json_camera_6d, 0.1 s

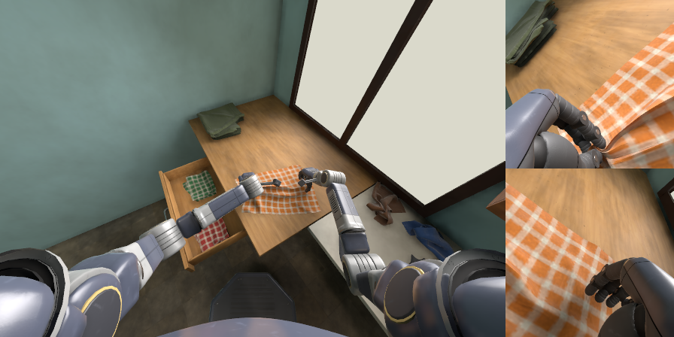R 260 77 859, 0 60 80, -19 -79 59, 62, tips 15 8 124, 21 85 125, 4 85 126, -13 86 122, -28 89 109. L -7 97 816, -1 60 80, 14 79 -60, 0, tips 15 -41 123, 25 -51 125, 6 -52 124, -10 -43 56, -22 -41 51. Base. Head 0 52. Camera 1507, 0 -61 -79
{"right": {"position": [0.260, 0.077, 0.859], "rotation": [-0.983, 0.147, -0.114, -0.186, -0.787, 0.588], "gripper": 0.062, "thumb": [0.015, 0.008, 0.124], "index": [0.021, 0.085, 0.125], "middle": [0.004, 0.085, 0.126], "ring": [-0.013, 0.086, 0.122], "little": [-0.028, 0.089, 0.109]}, "left": {"position": [-0.007, 0.097, 0.816], "rotation": [0.990, -0.107, 0.091, 0.141, 0.790, -0.596], "gripper": 0.000, "thumb": [0.015, -0.041, 0.123], "index": [0.025, -0.051, 0.125], "middle": [0.006, -0.052, 0.124], "ring": [-0.010, -0.043, 0.056], "little": [-0.022, -0.041, 0.051]}, "base": [0.000, 0.000, 0.000], "head": [0.001, 0.906]}

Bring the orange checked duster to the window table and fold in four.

{"right": {"position": [0.261, 0.082, 0.859], "rotation": [-0.983, 0.147, -0.113, -0.185, -0.787, 0.588], "gripper": 0.062, "thumb": [0.015, 0.008, 0.125], "index": [0.021, 0.085, 0.125], "middle": [0.004, 0.085, 0.125], "ring": [-0.013, 0.086, 0.122], "little": [-0.028, 0.090, 0.109]}, "left": {"position": [-0.007, 0.097, 0.816], "rotation": [0.990, -0.107, 0.091, 0.141, 0.790, -0.596], "gripper": 0.000, "thumb": [0.020, -0.073, 0.105], "index": [0.019, -0.033, 0.116], "middle": [0.005, -0.036, 0.115], "ring": [-0.010, -0.043, 0.056], "little": [-0.022, -0.041, 0.052]}, "base": [0.000, 0.000, 0.000], "head": [0.002, 0.906]}
